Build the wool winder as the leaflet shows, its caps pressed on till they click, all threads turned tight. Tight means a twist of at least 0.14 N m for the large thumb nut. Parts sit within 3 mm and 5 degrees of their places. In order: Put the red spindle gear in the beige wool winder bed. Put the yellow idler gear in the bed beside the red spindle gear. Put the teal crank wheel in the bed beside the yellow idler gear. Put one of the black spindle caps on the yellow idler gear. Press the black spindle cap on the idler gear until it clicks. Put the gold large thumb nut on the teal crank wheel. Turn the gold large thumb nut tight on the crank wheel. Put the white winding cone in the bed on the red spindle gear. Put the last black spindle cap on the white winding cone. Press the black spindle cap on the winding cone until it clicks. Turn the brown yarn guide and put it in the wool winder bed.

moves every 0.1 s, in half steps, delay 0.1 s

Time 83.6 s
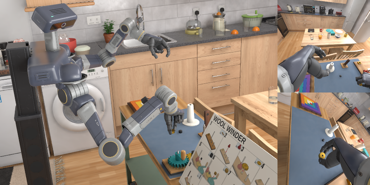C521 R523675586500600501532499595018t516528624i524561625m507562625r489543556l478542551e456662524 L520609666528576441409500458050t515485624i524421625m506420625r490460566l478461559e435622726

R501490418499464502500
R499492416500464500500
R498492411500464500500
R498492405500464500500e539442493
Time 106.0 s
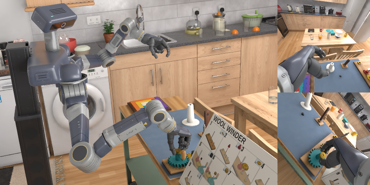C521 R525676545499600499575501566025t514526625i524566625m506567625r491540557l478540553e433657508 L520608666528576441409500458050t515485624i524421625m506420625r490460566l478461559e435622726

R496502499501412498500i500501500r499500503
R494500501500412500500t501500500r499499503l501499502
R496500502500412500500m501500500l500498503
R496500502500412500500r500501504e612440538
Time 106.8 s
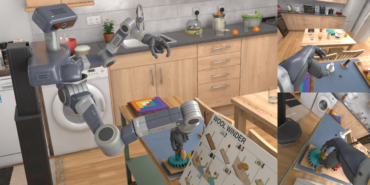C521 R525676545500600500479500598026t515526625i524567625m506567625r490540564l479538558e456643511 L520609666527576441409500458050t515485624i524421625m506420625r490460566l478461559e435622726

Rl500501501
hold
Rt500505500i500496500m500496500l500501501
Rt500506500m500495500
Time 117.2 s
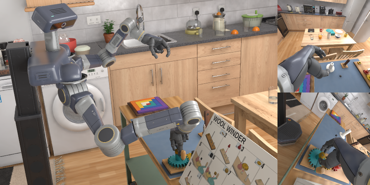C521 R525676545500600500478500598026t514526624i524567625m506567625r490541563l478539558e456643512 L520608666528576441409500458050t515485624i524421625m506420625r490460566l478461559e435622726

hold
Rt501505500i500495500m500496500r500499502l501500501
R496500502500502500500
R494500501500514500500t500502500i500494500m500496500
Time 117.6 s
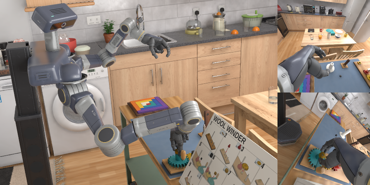C521 R525676545500600500479500598022t515528625i524565626m506566625r490541566l479539559e456643512 L520609666527576441409500458050t515485624i524421625m506420625r490460566l478461559e435622726

R494502501500538500500t500499500i500499500m500496500
R494502501500564500500t500503499i499498499m500499500e487518500
R496502502500588500500t501509498i499496499m500498499r500500499l500500499
R496502499500604500500t502515496i499493498m500496498r500500497l500500497
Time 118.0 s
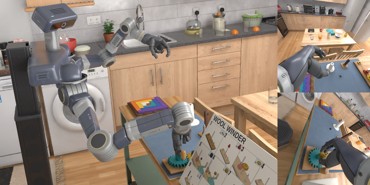C521 R525676545500600499515501599021t514528624i524563626m507564626r490540566l479539560e450647510 L520609666527576441409500458050t515485624i524421625m506420625r490460566l478461559e435622726

R494500501500608500500t503516496i499492498m499494498e463532501
R496500502500608500500m499494497r500500497l501500497
R497500503501608498500m499493497r500500497l501501498
R496500502501606498500l501501498
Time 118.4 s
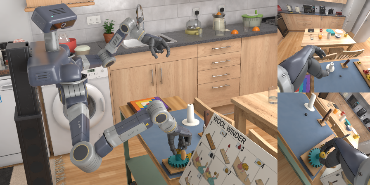C521 R525676545499600499582501557018t514530624i524562626m506563625r490540563l479539556e434657508 L520608666527576441409500458050t515485624i524421625m506420625r490460566l478461559e435622726

R496500502500604500500m500494498r500500497l500500498
R497500503500594500500e558496517
R496498502501556498500r500501497l500500498
R496500502500518500500
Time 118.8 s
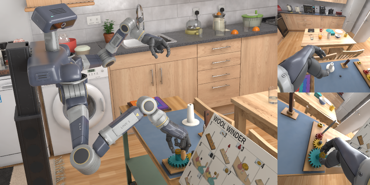C521 R525676545500600500599500489018t514529624i524562626m506563625r490540560l479540554e433661511 L520608666527576441409500458050t515485624i524421625m506420625r490460566l478461559e435622726

R497500500
Rr500501498l500501498
R497500500500494500500t503511497i499495498m500496498r500501499l500501499
R497500500500468500500t501503499i500499499m500499499r499500500l500500501
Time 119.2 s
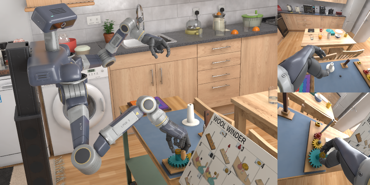C521 R525676545500600500599500486018t514529624i524562626m506563625r490541557l478541552e434661511 L520608666528576441409500458050t515485624i524421625m506420625r490460566l478461559e435622726

R496500502500438503500t500499500i500501500m500501500r500499501l500499501
R494500501500416503500t499498500i500503500m500503500
R494502498500402500500t499497500i500504500m500504500
R495502496500394500500
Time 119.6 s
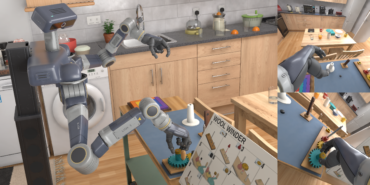C521 R525676545499600500594501535023t514527625i524563625m506565625r490541558l478540553e431660510 L520608666528576441409500458050t515485624i524421625m506420625r490460566l478461559e435622726

R496502499502390501500i500503500m500501500l501500501e585450497
R497500500503390500500t501500500r500500503
R497498500501390498500t501501500r500499504l500500502
R496500502501390498500l500500504
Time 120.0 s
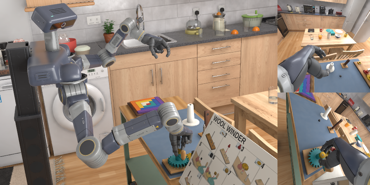C521 R525676545499600499528501596027t514525624i524567625m506567625r490540560l479540554e445650508 L520609666528576441409500458050t515485624i524421625m506420625r490460566l478461559e435622726

R493500502501398498500e619434541
R493498502500438500500r500500502l500500503
R494498501500480500500i499500500r500500502
Rr500500502l500500502
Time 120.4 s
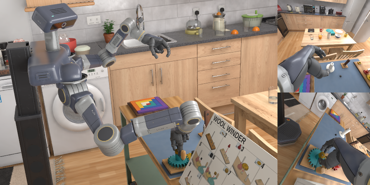C521 R525676545500600500479500598026t515526624i524567625m506567625r490540563l478540557e455642511 L520609666527576441409500458050t515485624i524421625m506420625r490460566l478461559e435622726

R494502501500500500500r500500502
hold
Rt500505500i500496500m501497500r500501502l501499501
R496500502500502500500m501496500
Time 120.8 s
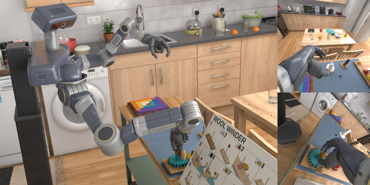C521 R525676545500600500479500598026t515526624i523567625m506567625r490540565l478540559e456642511 L520608666528576441409500458050t515485624i524421625m506420625r490460566l478461559e435622726

R494500501500508500500t500505500i500496500m500496500
R493500502500530500500t500500499i501500500m500498500
R493502502500556500500t501506498i500498499r500500499l500500499
R496502502500582500500t502512497i499496499m500497499r500500497l500500498e473528496
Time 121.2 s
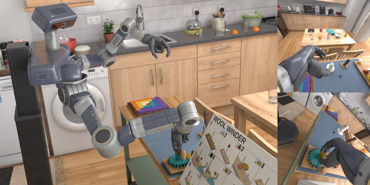C521 R525676545499600499495501600021t514528625i524564625m506564625r491540566l479539560e453644510 L520609666527576441409500458050t515485624i524421625m506420625r490460566l478461559e435622726

R496500502500600500500t502516496i499494499m500495498l501500497
R494500501500608500500i499494498r499500497
R496500502501608498500i499493498m499493497r499500497l501500497e468526505
R496500505501606498500
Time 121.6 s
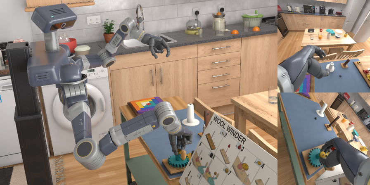C521 R525676544499600500572501569018t514530624i524563625m506564625r490540562l479539556e434655507 L520608666527576441409500458050t515485624i524421625m506420625r490460566l478461559e435622726

R496500505500606500500r500500497l500500498e514530524
R497500503500608500500m500494498r500501497l500500498
R497500503500604500500
R497500503501568498500t503515496r500501497l500501498
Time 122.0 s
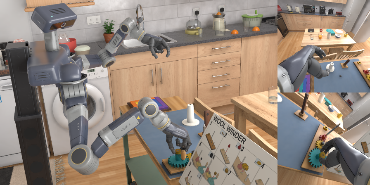C521 R525676545499600500600501505018t514530624i524563625m506563625r490541559l479539554e431661510 L520609666527576441409500458050t515485624i524421625m506420625r490460566l478461559e435622726

hold
R497500500499504502500
Rt505515496r500501499l500501499
hold
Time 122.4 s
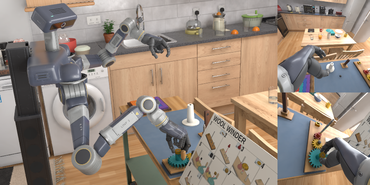C521 R525676545500600500599500484018t514530624i524562625m506563625r490541557l478540552e434662512 L520608666528576441409500458050t515485624i524421625m506420625r490460566l478461559e435622726

R496500502500496500500t503512497i499496499m500495498
R496500502500472500500t501505499i500498499m500498499
R496502502500444503500t499499500i500501500m500501500r500499500l500499501
R496502502500416503500t499498500i500502500m500502500
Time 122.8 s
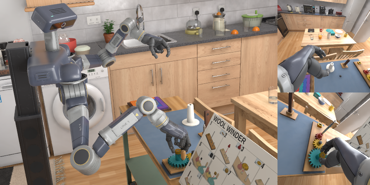C521 R525676545500600500600500499019t515529625i524563625m506563625r490542557l478541552e433662512 L520608666528576441409500458050t515485624i524421625m506420625r490460566l478461559e435622726

R496502499500398500500t499497500i500503500m500504500
R495500496500392500500
R497500497502390501500m500502500
R497500500502390501500i500501500r500500503l501500502
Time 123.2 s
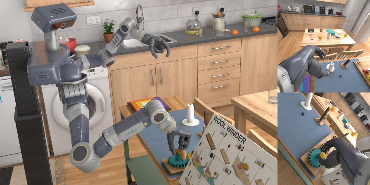C521 R525676545499600499573501568026t514526625i524566625m506567625r490541557l478540552e433658509 L520608666528576441409500458050t515485624i524421625m506420625r490460566l478461559e435622726

R494500501501390498500t501500500r500499504l501499504
R494500501501390498500i500501500l501500503e618432527
R494500501501396498500r500500505l500500502
R496498502501432498500r500500504l500500502
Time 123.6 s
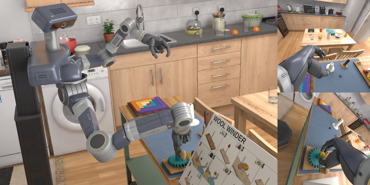C521 R525676544500600500490500600026t514526625i524567625m506567625r490540562l479539556e453645510 L520608666528576441409500458050t515485624i524421625m506420625r490460566l478461559e435622726

Rr500501503
R493500502500496500500r500500502l500500502
hold
Rt500505499i500498500m500497500l501500502
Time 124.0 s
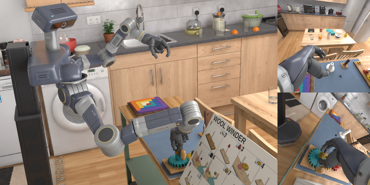C521 R525676545500600500479500598026t515526625i524567625m506567625r490540565l478539558e456643512 L520608666528576441409500458050t515485624i524421625m506420625r490460566l478461559e435622726

R496502502500502500500t500506499i500496500m500495500r500500501
R496502502499508502500t500506500
R494500501500528500500t501500500i500496500m500495500
R494500501500552500500t500502499i499500500m500499499e496512502
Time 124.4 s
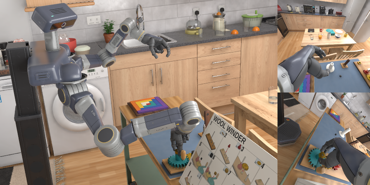C521 R525676545499600500484500599021t515528625i524564625m506564625r490540566l479539560e456644511 L520609666527576441409500458050t515485624i524421625m506420625r490460566l478461559e435622726

R494502501500580500500t501508498i499498500m500498499r500500499l500500499
R496502499500600500500t502514497i499496499m500496498r500500497l500500497
R494500501500608500500t502515496i499494498m500494498e459534500
R496500502500608500500m500493497r500500497l501500497
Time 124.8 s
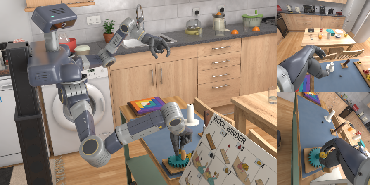C521 R525676544499600499555501583019t514530624i524564625m506563625r491540564l479539557e439654508 L520608666528576441409500458050t515485624i524421625m506420625r490460566l478461559e435622726

R496500502501606498500t502514496i499492498m500492497r500500497l501501498
R496500505501606498500l501501498
R496500505500606500500r499500497l500500498e530506514
R497500503500602500500
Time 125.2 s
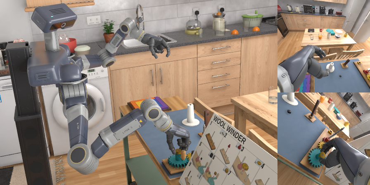C521 R525676545499600500596501527018t514530624i524563625m506563625r491540561l480540555e431659509 L520608666527576441409500458050t515485624i524421625m506420625r490460566l478461559e435622726

R496500502501572498500t503514496i499494498r500500497l500500498
R496500502500532500500
hold
Rt504515496r500501498l500501498
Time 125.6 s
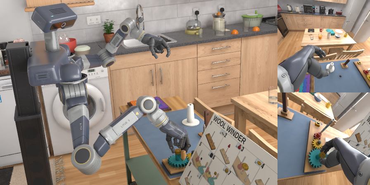C521 R525676545500600500599500484018t513529624i524562625m506563625r491540558l479540553e434661511 L520609666527576441409500458050t515485624i524421625m506420625r490460566l478461559e435622726

R496500502500498500500t504514496m500493497l500501499
R496500502500478500500t502506499i500498499m500497499r499500500
R496500502500450503500t499500500i500501500m500501500r500499501l500499501e523476488
R496502502500422503500t499498500i500502500m500502500
